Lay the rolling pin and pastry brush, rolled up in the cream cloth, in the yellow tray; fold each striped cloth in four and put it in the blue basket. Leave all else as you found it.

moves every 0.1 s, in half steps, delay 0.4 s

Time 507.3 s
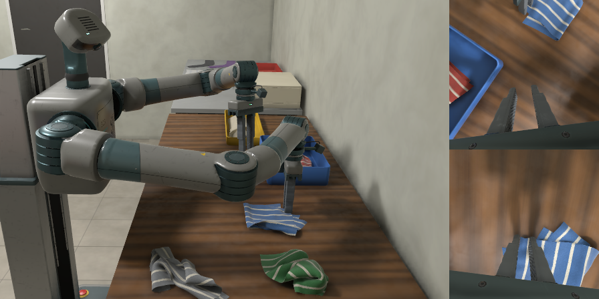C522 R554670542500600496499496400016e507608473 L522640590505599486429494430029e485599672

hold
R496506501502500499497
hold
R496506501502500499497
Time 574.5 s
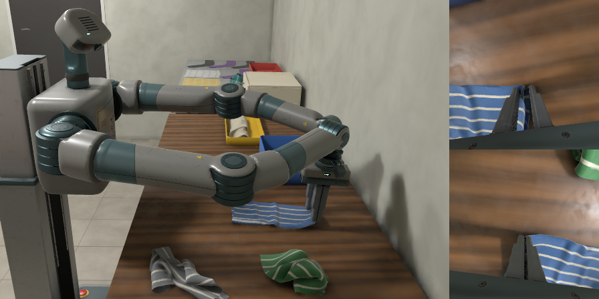C522 R570664518494600506400494501002e505605463 L573670544492599494600508499020e505595592

L486506502499500504497
hold
L488506501499500502497
hold
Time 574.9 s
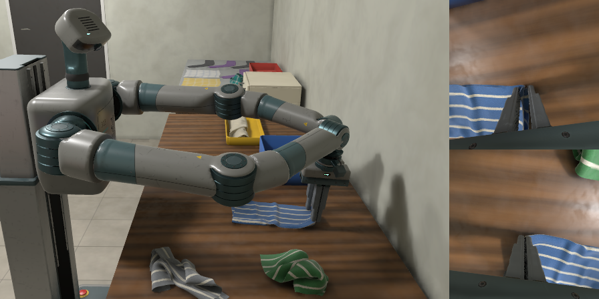C522 R570664518494600506400494501002e505605463 L573670544490599494600510499016e505596591

L490506501501500502497
hold
L490506501501500502497
hold
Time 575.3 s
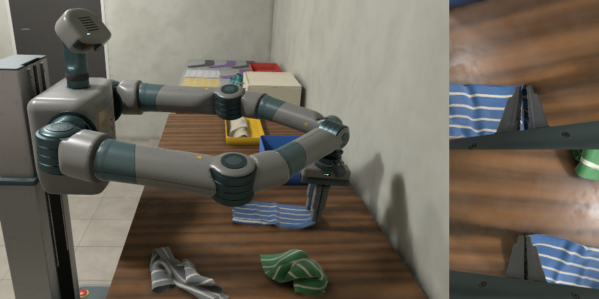C522 R570664518494600506400494501002e505605463 L573670544490599494600510499012e505596591

L492506502
L494506502498500501497
hold
hold
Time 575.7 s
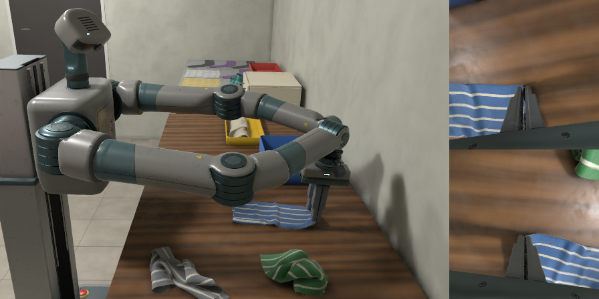C522 R570664518494600506400494501002e505605463 L572670544490599495599510499005e505596591

hold
hold
hold
R496492501 L488492503499500498500
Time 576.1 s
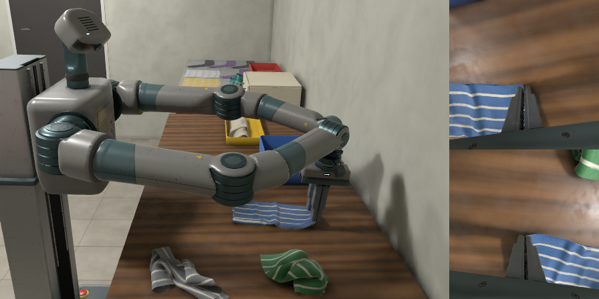C522 R570664518494600506400494501002e505605463 L572670544489599494599511499003e505596591

R494484502 L484476503
R490472501502500499500 L476450503500500494500
R484460503 L470430503500500492500
R479448500501500498500 L468416503500500492500
R473438502 L465414502498500492500
R471430500499500496500 L465416502498500494500
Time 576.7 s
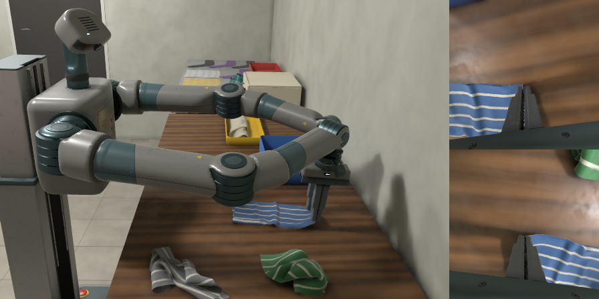C522 R570663518494600506400494501002e505604463 L571669544490599494600510499003e506593596

R467424501 L463416500
R465420502501500496500 L463418500501500496500
R463416502501500496500e492452481 L463416502501500496500
R465418502501500496500e491438482 L463418502501500496500
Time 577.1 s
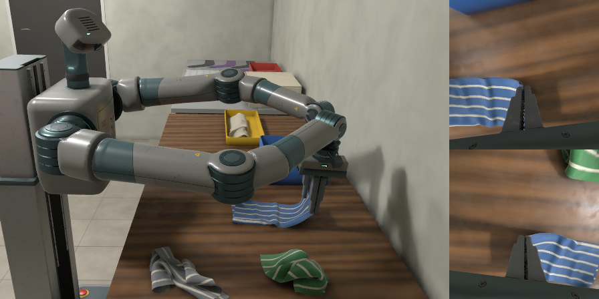C522 R566654518496600506400496501002e505600459 L566656545495600494600505499003e505581606

R465416502499500496500e487426483 L466416504499500496500
R468416505e487424491 L468416505499500496500
R471414508499500498500e487428498 L471414508
R474414510501500498500e485426500 L474414510499500498500
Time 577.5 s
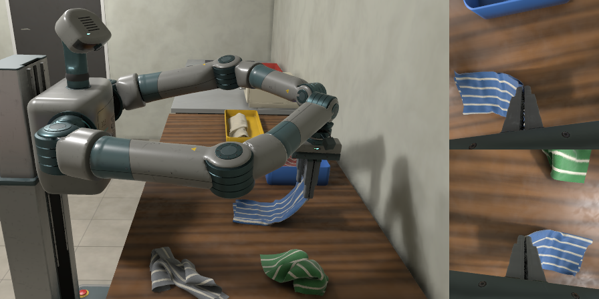C522 R561642518498600506400498501002e503592455 L561643545498600494600502499003e503571611

R476412509e488428508 L474414512501500498500
R476412511501500498500e486430508 L476414511
R476412511499500498500e480426510 L476412511501500498500
R477414513499500496500e484430517 L479412512499500498500
